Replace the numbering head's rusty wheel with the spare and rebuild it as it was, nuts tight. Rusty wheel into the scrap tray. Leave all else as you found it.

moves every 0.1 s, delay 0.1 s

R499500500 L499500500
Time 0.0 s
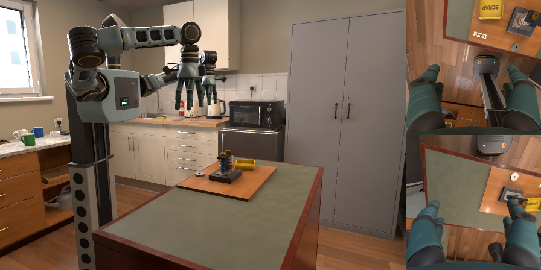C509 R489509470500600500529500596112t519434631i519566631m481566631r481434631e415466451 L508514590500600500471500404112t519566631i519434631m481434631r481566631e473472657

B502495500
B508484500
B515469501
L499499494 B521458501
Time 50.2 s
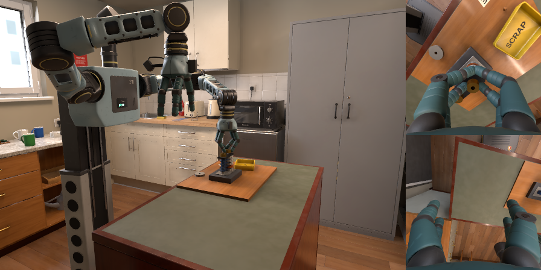C509 R482509425500600500528500596112t519434631i519566631m481566631r481434631e408471416 L525561532500600500591500541000t519507627i519497625m481483631r481516631e492485598

L491499493500432500500t500504501i500497501m500514494r500486494
L494497495500451500500t500510503i500487504m500504498r500496498
L496497497500474500500i500487505m500503499r500497499
L498497500500491500500t500503501i500495502m500510496r500490496
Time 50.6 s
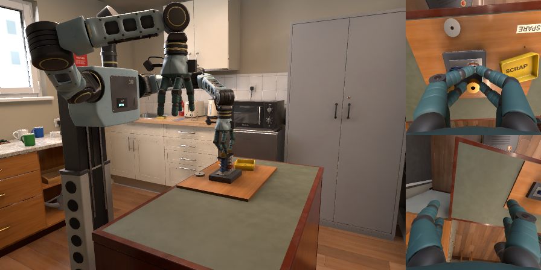C509 R482509425500600500528500596112t519434631i519566631m481566631r481434631e408471416 L522561530500600500550500587010t519515629i519489628m481482631r481518631e492483597

Lt500490496i500514493m500524489r500476489
Lt500480490i500528482m500535479r500465479
Lt500482491i500526484m500535479r500465479
Lt500491496i500513492m500531483r500469482
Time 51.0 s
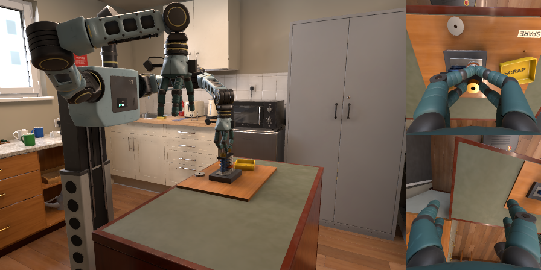C509 R482509425500600500528500596112t519434631i519566631m481566631r481434631e408471416 L522561530500600500548500588000t519508626i519497624m481483630r481516630e492483597

Lt500498499i500504498m500523489r500477489
Lt500504502i500495503m500514495r500486495
Lt500510504i500486506m500504499r500496499
Lt500510504i500486505m500503499r500497499
Lt500501501i500497501m500512496r500487495
Lt500488494i500517491m500526487r500474487
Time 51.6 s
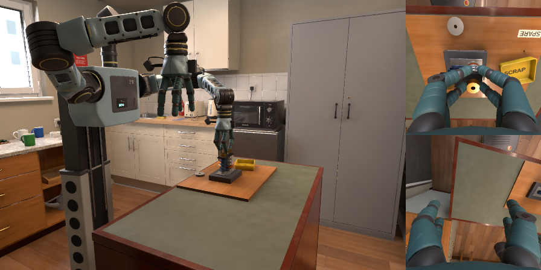C509 R482509425500600500528500596112t519434631i519566631m481566631r481434631e408471416 L522561530500600500548500588015t519517630i519486629m481482631r481518631e492483597

Lt500479489i500529482m500536479r500464478
Lt500483491i500525485r500465479
Lt500490495i500516490
Lt500496499i500507497m500527487r500474487
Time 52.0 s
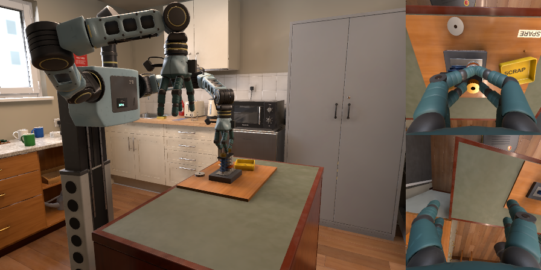C509 R482509425500600500528500596112t519434631i519566631m481566631r481434631e408471416 L522561530500600500548500588000t519508626i519497624m481483630r481516630e492483597

Lt500502502i500498501m500518493r500482493
Lt500508503i500489504m500508497r500492497
L499499501t500511504i500485505m500503499r500497499
L499493502t500504501i500494502m500510496r500490496
L499484502500502500500t500492497i500511495m500523490r500477490
L497481510500513500500t500483492i500523488m500531484r500469484e497489510
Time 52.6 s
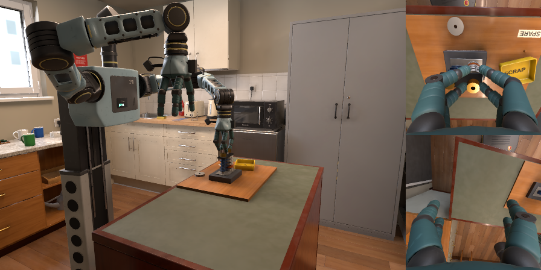C509 R482509425500600500528500596112t519434631i519566631m481566631r481434631e408471416 L522560530500600500548500588015t519517630i519487628m481482631r481517631e492483597

L495485521499529500500t500486494i500520490m500529485r500471485
L492498534500545500500t500493497i500511494
L491511541500556500500t500500501i500501500m500520491r500480491
L490522545500561500500t500506503i500492504m500510497r500490497
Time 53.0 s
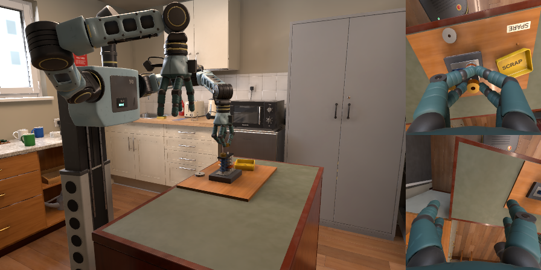C509 R482509425500600500528500596112t519434631i519566631m481566631r481434631e407471416 L521556537500600500576500565000t519508626i519497624m481483630r481516630e490481606

L490527546500563500500t500510504i500485506m500503499r500497499
L490529546500564500500i500487505
L489529545501564500500t500498499i500502499m500515494r500485494e488510532
L490534542501560500500t500487494i500518491m500525488r500475488
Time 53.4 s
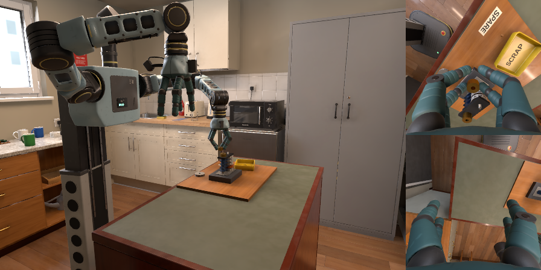C509 R482509425500600500528500596112t519434631i519566631m481566631r481434631e408471416 L518564550500600500600500507014t519517630i519487629m481482631r481518631e488485617

L491540538501555500500t500484493i500522489m500528486r500472486
L493545530500542500500t500489495i500516492
L495547519500527500500t500497499i500505498m500523490r500477490
L497539510500513500500t500504502i500495502m500513495r500487495
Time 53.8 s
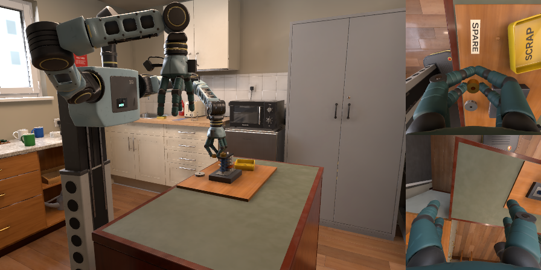C509 R482509425500600500528500596112t519434631i519566631m481566631r481434631e408471416 L516577563500600500584500445000t519508626i519497624m481483630r481516630e484489625

L498526503t500510504i500486505m500503499r500497499
L499512501
Lt500503501i500495502m500509497r500491497
Lt500491496i500512495m500520492r500480491
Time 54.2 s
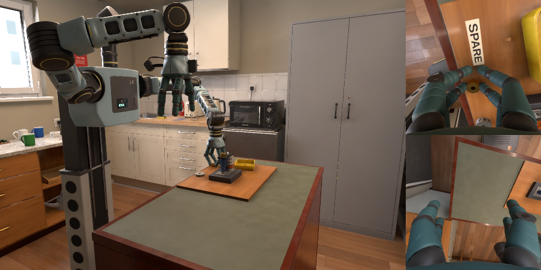C509 R482509425500600500528500596112t519434631i519566631m481566631r481434631e408471416 L515587565499600500577501436012t519516630i519488628m481482631r481517631e485494624

Lt500484493i500522489m500528486r500472486
L499500501t500487494i500519490
Lt500493497i500511494m500527487
Lt500500501i500501501m500518493r500482493
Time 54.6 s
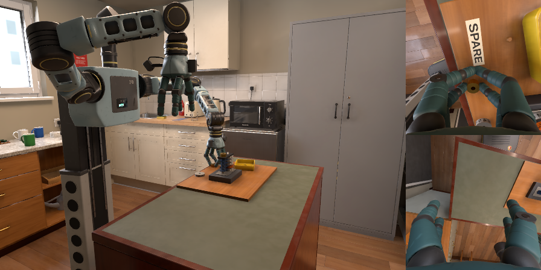C509 R482509425500600500528500596112t519434631i519566631m481566631r481434631e408471416 L515588565500600500577500436000t519508626i519497624m481483630r481516630e485494625

Lt500507503i500491504m500508497r500492497
L499500500t500510503i500487505m500503499r500497499
Lt500508503
L499500499t500497499i500503499m500515495r500486495
Lt500487495i500518492m500525489r500475489
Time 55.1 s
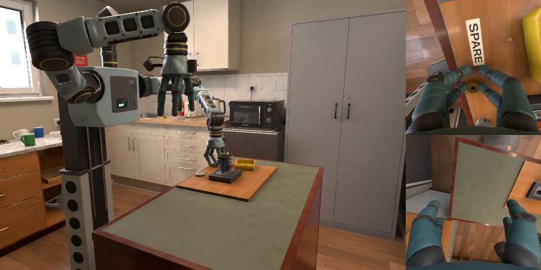C509 R482509425500600500528500596112t519434631i519566631m481566631r481434631e408471416 L515588565500600500577500436013t519516630i519487629m481482631r481517630e485494625

Lt500485493i500522489m500528486r500473486
Lt500490495i500516491
Lt500497499i500505497m500523490r500478490
Lt500504501i500496501m500513495r500487495
Lt500510504i500486505m500503499r500497499
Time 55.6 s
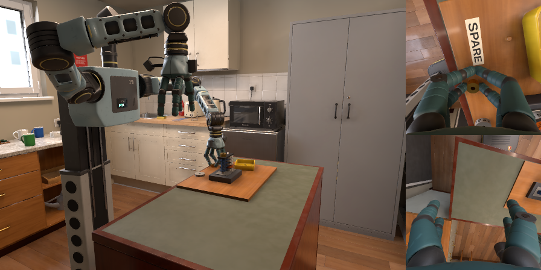C509 R482509425500600500528500596112t519434631i519566631m481566631r481434631e408471416 L515588565500600500577500436000t519508627i519497625m481483630r481516630e485494624

hold
Lt500505502i500492503m500506498r500495498
Lt500493498i500509497m500517494r500483494
Lt500485493i500521489m500527487r500474487
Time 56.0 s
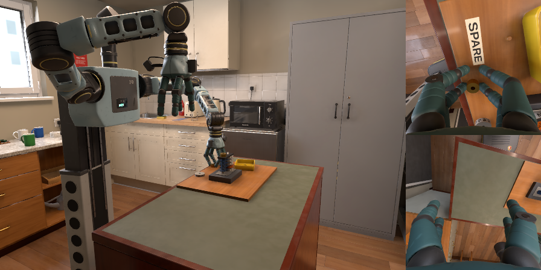C509 R482509425500600500528500596112t519434631i519566631m481566631r481434631e408471416 L515588565500600500577500436016t519517630i519485629m481482630r481517630e485494624

Lt500485493i500521489m500528486r500473486
Lt500491496i500514493r500474487
Lt500499500i500503499m500521491r500480491
Lt500505502i500494503m500512496r500489496
Lt500510503i500487505m500503499r500497499
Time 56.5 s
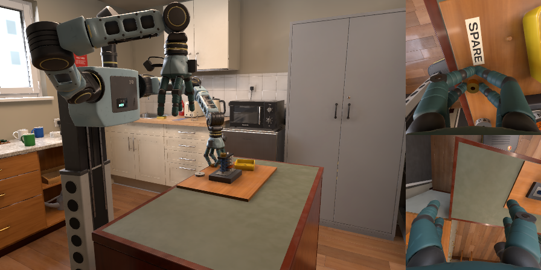C509 R482509425500600500528500596112t519434631i519566631m481566631r481434631e408471416 L515588565500600500577500436000t519508627i519497625m481483630r481516630e485494624

Lt500509503
Lt500501500i500498500m500512496r500489496
Lt500490496i500514494m500522491r500478491
Lt500484494i500522489m500528487r500473487
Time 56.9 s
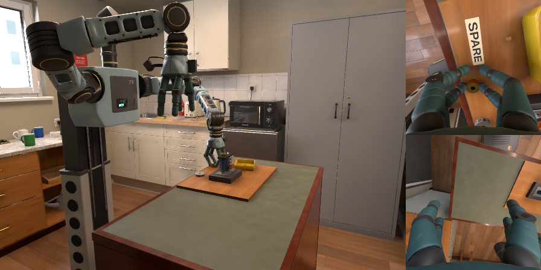C509 R482509425500600500528500596112t519434631i519566631m481566631r481434631e408471416 L515588565500600500577500436012t519516629i519487628m481482630r481517630e485494624

Lt500488495i500518491
Lt500495498i500508496m500526488r500475488
Lt500501501i500499501m500516494r500484494
Lt500508503i500489504m500506498r500494498
Lt500510503i500487504m500503499r500497499
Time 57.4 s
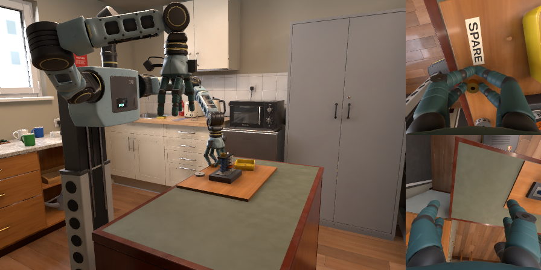C509 R482509425500600500528500596112t519434631i519566631m481566631r481434631e408471416 L515588565500600500577500436000t519509627i519497625m481483630r481516630e485494624

Lt500508502m500504499r500497499
Lt500496499i500504498m500515495r500486495
Lt500486495i500518492m500525489r500476489
Lt500484493i500522489m500528486r500473486
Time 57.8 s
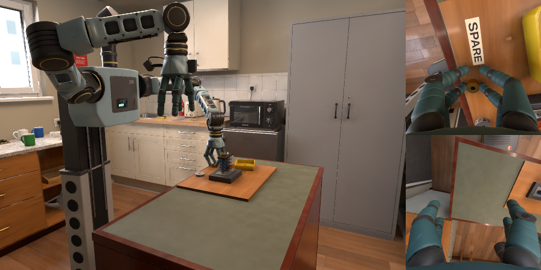C509 R482509425500600500528500596112t519434631i519566631m481566631r481434631e408471416 L515588565500600500577500436010t519515629i519488628m481482631r481517630e485494624

Lt500490495i500516492
Lt500498499i500505498m500521490r500478490
L499500501t500504502i500495503m500512496r500488496
Lt500506502i500492503m500509497r500490497
Lt500509503i500488504m500504499r500496499
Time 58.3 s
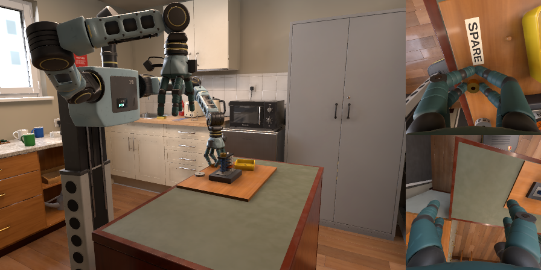C509 R482509425500600500528500596112t519434631i519566631m481566631r481434631e408471416 L515588565500600500577500436001t519511628i519494626m481483631r481517630e485494624

L499497501t500512503i500484504m500497500r500503500
L499491501t500511503i500484504m500494501r500507501
L500480499500503500500m500493500r500507500
L500465494500508500500i500494501m500495500
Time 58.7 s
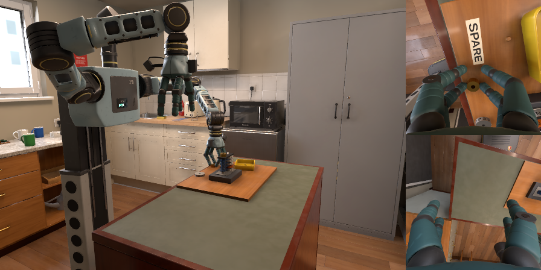C509 R482509425500600500528500596112t519434631i519566631m481566631r481434631e408471416 L515586565500600500577500436027t519522631i519479630m481479631r481521631e485494625

L500454484500518500500
L500451471500533500500r500501500e507479484
L501454459500546500500
L502458450500556500500
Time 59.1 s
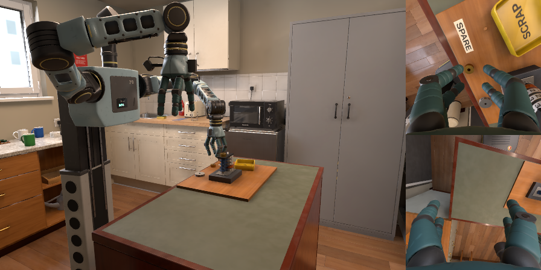C509 R482509426500600500528500596112t519434631i519566631m481566631r481434631e408471416 L515572559500600500558500419033t519524632i519476631m481475631r481524631e485489625

L503462447500560500500m500501500
L503463445500562500500
L502464446500563500500
L502465446499563500500
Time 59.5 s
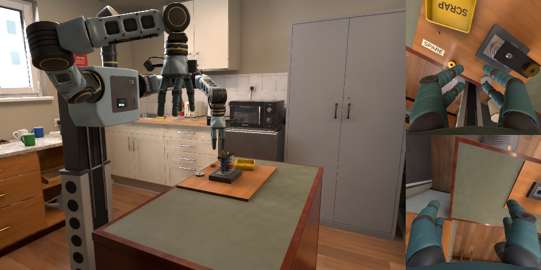C509 R482509425500600500528500596112t519434631i519566631m481566631r481434631e408471416 L517559541500600501493501400033t519524632i519475631m481476631r481525631e490484612

L501473448499560500500e506493454
L501490455499552500500e505501457
L501507465499541500500
L501520480499525500500
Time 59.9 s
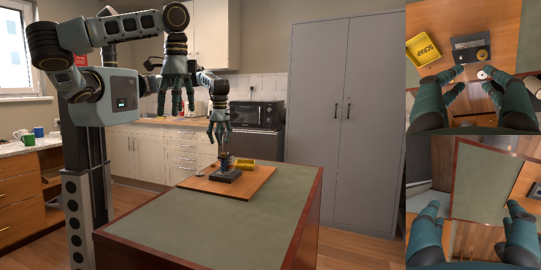C509 R482509425500600500528500596112t519434631i519566631m481566631r481434631e408471416 L517551524500600501432500427033t519524632i519476631m481476631r481525631e492482596

L500522492
L499516500
L499508502
L499502502500500499500
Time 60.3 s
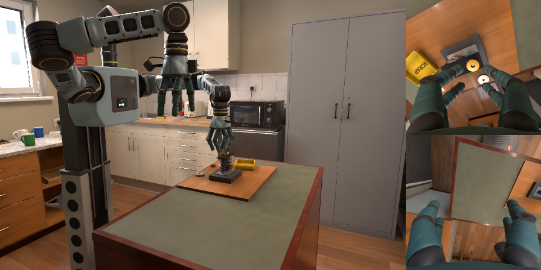C509 R482509425500600500528500596112t519434631i519566631m481566631r481434631e407471416 L517558520499600500421500438033t519524632i519475631m481476631r481525631e493486591

hold
hold
hold
hold
hold
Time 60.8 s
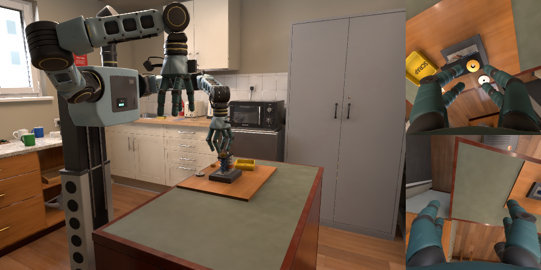C509 R482509425500600500528500596112t519434631i519566631m481566631r481434631e407471416 L517558520500600500421500438033t519524632i519475631m481476631r481525631e493486591

hold
hold
L499499502
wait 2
L499505502
L499510502
L499513502
L499512502
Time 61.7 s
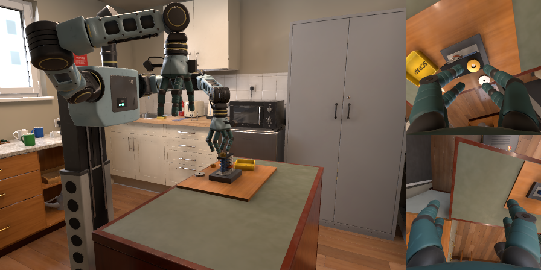C509 R482509425500600500528500596112t519434631i519566631m481566631r481434631e407471416 L517559520500600500421500438033t519524632i519475631m481476631r481525631e493486591

hold
hold
hold
L499500501
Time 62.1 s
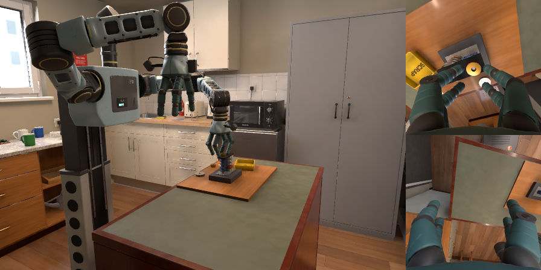C509 R482509425500600500528500596112t519434631i519566631m481566631r481434631e408471416 L517562520500600500421500438033t519524632i519475631m481476631r481525631e493488591

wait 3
Lt500493499i500505500m500506500r500495500
Lt500487499i500511500m500512500r500488500
Li500511500
Lt499500500i500506500m500505500r500494500
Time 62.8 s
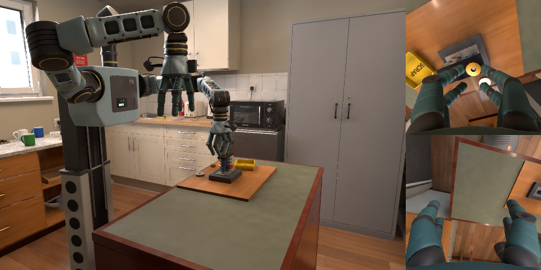C509 R482509425500600500528500596112t519434631i519566631m481566631r481434631e407471416 L517562520500600500421500438021t519517631i519481631m481483631r481519631e493488590

L500500502500499500500t500490495i500517493m500515493r500486493
L500500502t500474484i500538474m500534475r500466476
L499500501500498500500t500462472i500550453m500545455r500455456
L499499501500496500500t500462472i500549453m500537461r500462462
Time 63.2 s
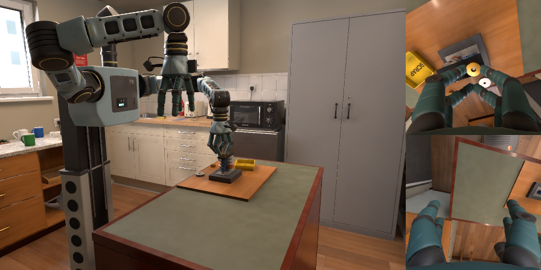C509 R482509425500600500528500596112t519434631i519566631m481566631r481434631e408471416 L517563520500600500422500438016t519516630i519484630m481496626r481506626e493488590

L498498501500491500500t500461472i500550452m500538461r500461461
L498498500499485500500r500462462
L497498500499480500500
L497498499499476500500
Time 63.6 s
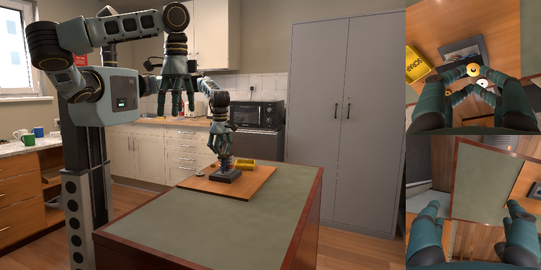C509 R482509425500600500528500596112t519434631i519566631m481566631r481434631e407471416 L517563520500600501429500429016t518516629i519484630m481496626r481505626e493488590

L497498498500472500500
L497498497500469500500
L497498497500465500500
L497499496499464500500
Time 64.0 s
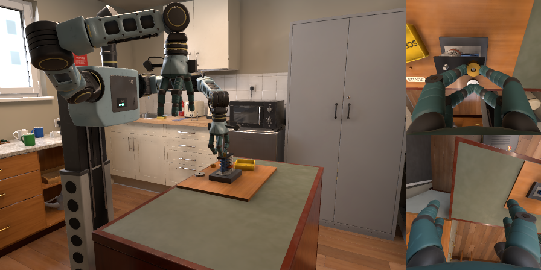C509 R482509425500600500528500596112t519434631i519566631m481566631r481434631e407471416 L516563518500600501456500410016t518516629i519484630m481496626r481505626e493488589

L498499498499473499500
hold
hold
hold
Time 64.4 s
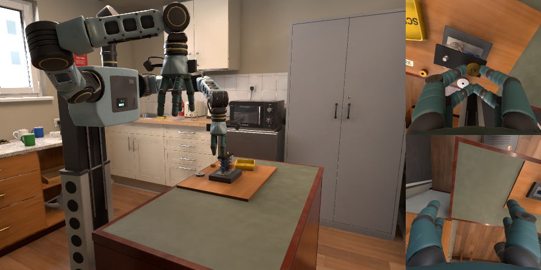C509 R482509425500600500528500596112t519434631i519566631m481566631r481434631e408471416 L516563517500600500483500401016t518516629i519484630m481496626r481505626e493487588

hold
L499498500500486500500t501465478i500547459m500534469r500465469e499496496
L499498497500471500500t501468481i499544465m500531474r500468474
L500498494500451500500t500470484i499542470m500528478r500471478
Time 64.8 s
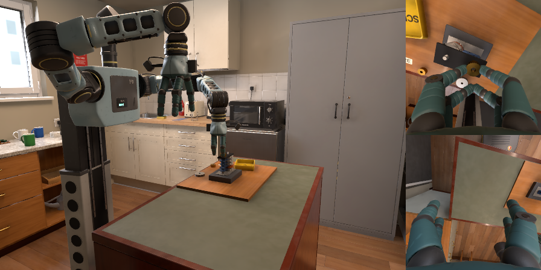C509 R482509425500600500528500596112t519434631i519566631m481566631r481434631e408471416 L516563517500600500490500400016t519516630i519484630m481496626r481505626e493487588

L502498492500438500500t500472485i499540472m500527480r500473480
L505499492499429500500t500473486i499538474m500525482r500474482
L507499492499426500500t500474487i499537476m500524483r500475483
L508499494500426499500i499536477m500523484r500476485
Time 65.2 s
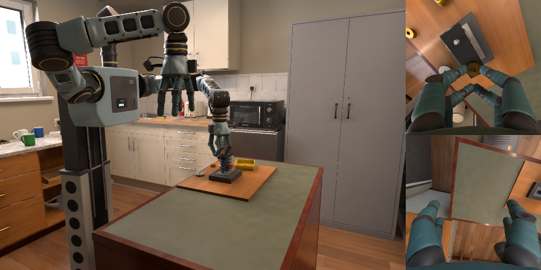C509 R482509425500600500528500596112t519434631i519566631m481566631r481434631e408471416 L517563513499600500566500425016t519516630i519484630m481496626r481506626e492486583

L510499496500426499500t500475488r500477485e498497486
L511499499500426499500i499535478m500522485e498495487
L511498501500425500500
L511498504500425500500i499535478r500478485
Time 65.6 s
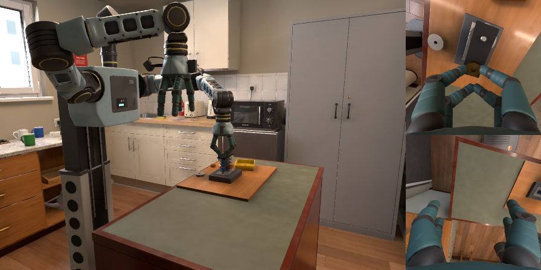C509 R482509425500600500528500596112t519434631i519566631m481566631r481434631e408471416 L520563512500600500600500491016t518516630i519484630m481496626r481506626e492485580

L510499506500426500500t500476489i499535479m500522486
L509499508500426499500i499535479r500478486
L507498510500426499500i499535479
L505498512500426500500
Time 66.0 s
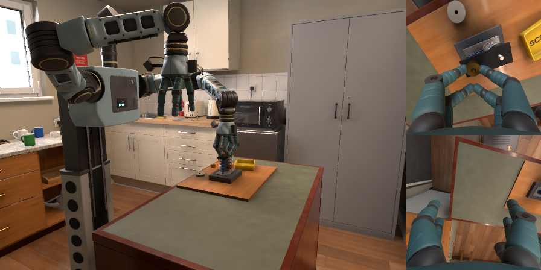C509 R482509425500600500528500596112t519434631i519566631m481566631r481434631e408471416 L524562513500600500571500570017t518516630i519483630m481496626r481506626e491484579

L503499512500430500500
L501499509500450500500
L500499506500473500500
hold
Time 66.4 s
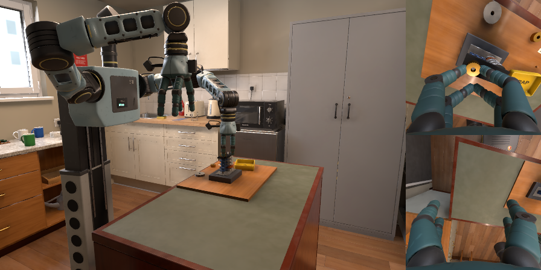C509 R482509425500600500528500596112t519434631i519566631m481566631r481434631e408471416 L525562516500600500506500600017t518516630i519483630m481496626r481506626e491482581

hold
hold
hold
L499498501500501500500t500488496i499519492m500512494r500488494
L499497501500504500500t500501500i500501500m500501500r500501500
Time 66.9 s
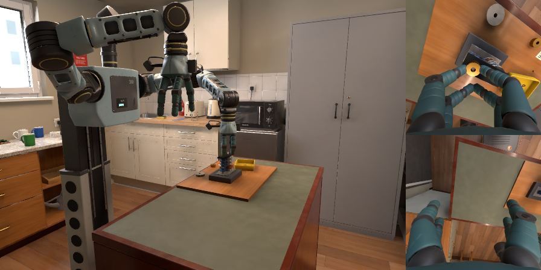C509 R482509425500600500528500596112t519434631i519566631m481566631r481434631e408471416 L525562516500600500502500600017t518516630i519483630m481496626r481506626e491482581

L499497499500515500500t500502500i500498500m500498500r500502500
L498498497500528500500t500504500i500496500m500496500r500504500
L497499494500545500500t500505500i500495499m500490501r500508501
L495499493500558500500t500506500i500494500m500487503r500511503
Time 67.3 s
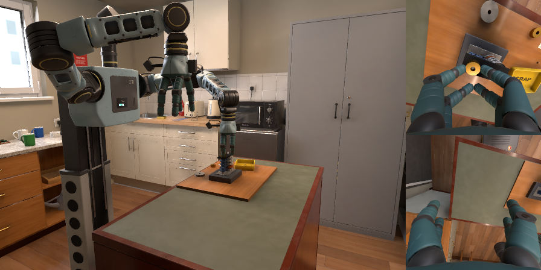C509 R482509425500600500528500596112t519434631i519566631m481566631r481434631e408471416 L525562515500600500529500596025t518520631i519479631m481491627r481510627e491483580

L493499492500566500500t500503500i500497500m500487503r500511503
L491499493500569500500m500491503r500509503e500505494
L490500495500570500500m500494502e500504497
L489499497499571500500i500501500e501503499
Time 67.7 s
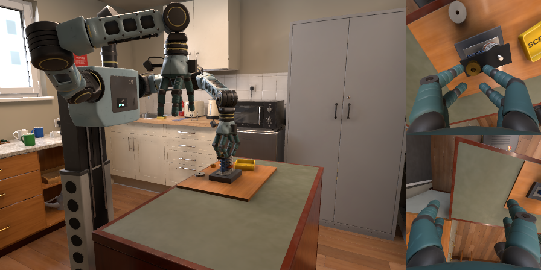C509 R482509425500600500528500596112t519434631i519566631m481566631r481434631e408471416 L523562513500600500583500556031t518523631i519476631m481480630r481520630e491484579

L488499499499571500500
L488499502500570500500r500501500
L488500504500570500500m500499500r500501500
L489500506500570500500
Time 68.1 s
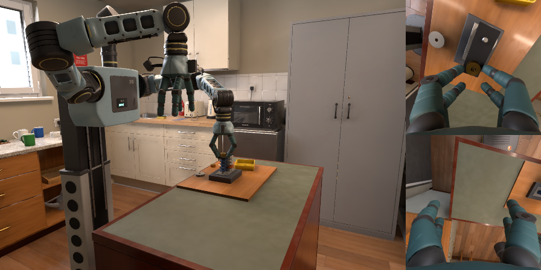C509 R482509425500600500528500596112t519434631i519566631m481566631r481434631e408471416 L519562512500600500597500477031t518523631i519477631m481478631r481522631e492485580

L490500508500570500500
L492499510500570500500
L494499511500570500500
L495499512500571500500
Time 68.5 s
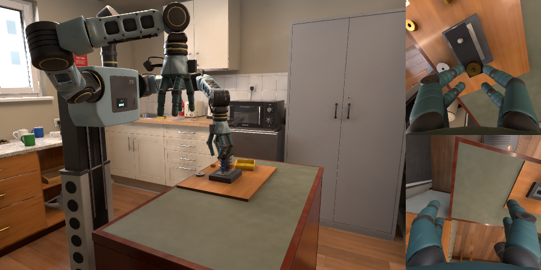C509 R482509425500600500528500596112t519434631i519566631m481566631r481434631e408471416 L516562515500600500540500408031t518523631i519477631m481477631r481523631e492486585

L498499512500571500500
L500500513500570500500e501503510
L503501512500570500500e501503507
L504502511500566500500e500502508
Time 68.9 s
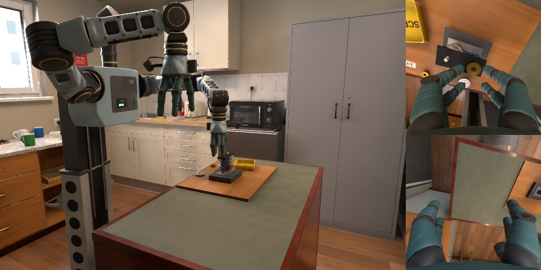C509 R482509425500600500528500596112t519434631i519566631m481566631r481434631e408471416 L516562518500600500469500405030t518523631i519477631m481477631r481523631e493487588

L503502508500548500500
hold
hold
hold
